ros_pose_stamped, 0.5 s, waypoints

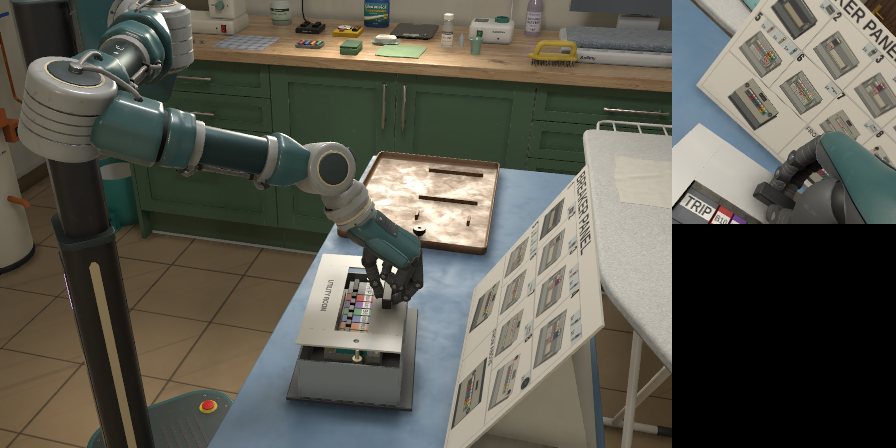R 254 -562 121, -4 4 -100, 81 -59 -5, 9, tips 15 33 124, 24 57 125, 6 57 125, -10 42 56, -22 41 51. Base. Camera -200 -1265 695, 41 78 -48, 88 -47 -1
pose: {position: {x: 0.2542, y: -0.5625, z: 0.1211}, orientation: {x: -0.891, y: -0.453, z: 0.009, w: 0.025}}
gripper: {position: 0.0088}
thumb: {thumb_x: 0.0154, thumb_y: 0.0331, thumb_z: 0.1241}
index: {index_x: 0.0238, index_y: 0.0568, index_z: 0.1253}
middle: {middle_x: 0.0059, middle_y: 0.0570, middle_z: 0.1248}
ring: {ring_x: -0.0099, ring_y: 0.0422, ring_z: 0.0561}
little: {little_x: -0.0217, little_y: 0.0415, little_z: 0.0507}
base: {forward: 0.0000, left: 0.0000, turn_left: 0.000}

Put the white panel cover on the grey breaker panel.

pose: {position: {x: 0.2556, y: -0.5634, z: 0.1003}, orientation: {x: -0.889, y: -0.456, z: 0.014, w: 0.023}}
gripper: {position: 0.0000}
thumb: {thumb_x: 0.0175, thumb_y: 0.0529, thumb_z: 0.1171}
index: {index_x: 0.0217, index_y: 0.0478, index_z: 0.1218}
middle: {middle_x: 0.0058, middle_y: 0.0494, middle_z: 0.1207}
ring: {ring_x: -0.0100, ring_y: 0.0424, ring_z: 0.0560}
little: {little_x: -0.0210, little_y: 0.0407, little_z: 0.0510}
